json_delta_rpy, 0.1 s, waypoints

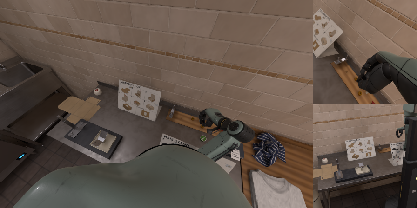R 518 -119 285, 11 12 -99, 90 40 15, 19, tips 20 35 149, 31 75 149, 7 72 150, -14 52 67. Base. Head 24 53. Camera 98 30 898, 55 24 -80, 41 -91 0

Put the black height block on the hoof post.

{"arm": {"position": {"x": -7.2, "y": 35.4, "z": -0.9}, "rotation": {"roll": 1.0, "pitch": -1.1, "yaw": 2.3}, "grip": 0.05, "thumb": {"thumb_x": 3.0, "thumb_y": 34.7, "thumb_z": -13.1}, "index": {"index_x": -2.6, "index_y": -15.7, "index_z": -5.8}, "middle": {"middle_x": -0.3, "middle_y": -16.9, "middle_z": -8.0}, "ring": {"ring_x": 0.0, "ring_y": 0.0, "ring_z": -0.1}}, "head": {"pan": -0.7, "tilt": 0.0}}
